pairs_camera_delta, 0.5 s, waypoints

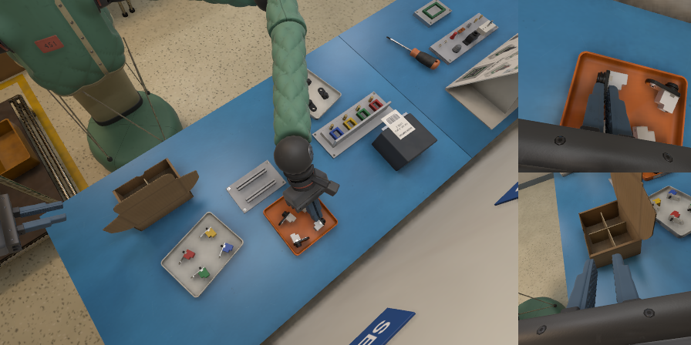R -439 87 638, 75 -19 63, 47 83 -31, 20. L 152 113 780, 36 73 58, -78 57 -24, 5. Base. Camera 1692, 3 -36 -93

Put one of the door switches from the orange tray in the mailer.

R: position x=+0 y=+0 z=+0 | L: position x=-16 y=-37 z=-52 grip=-4 | base forward=+0 left=+0 turn_left=+0.0
